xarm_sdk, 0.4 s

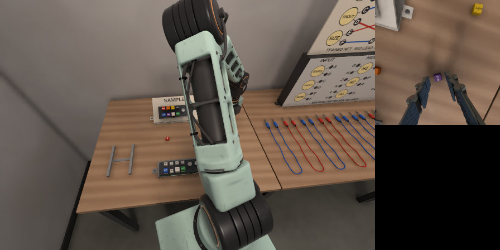R 421 -238 35, 0 0 -100, 31 -95 0, 38. Base. Camera -7 109 665, 61 -22 -77, -34 -94 0
arm.set_servo_cartesian([420.6, -237.7, 35.5, -179.9, -0.1, 18.0])
arm.set_gripper_position(235)
base.move(0.0, 0.0, 0.0)

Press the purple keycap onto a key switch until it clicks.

arm.set_servo_cartesian([420.6, -238.8, 24.6, -179.9, -0.2, 17.9])
arm.set_gripper_position(56)
base.move(-0.1, 0.1, 0.0)
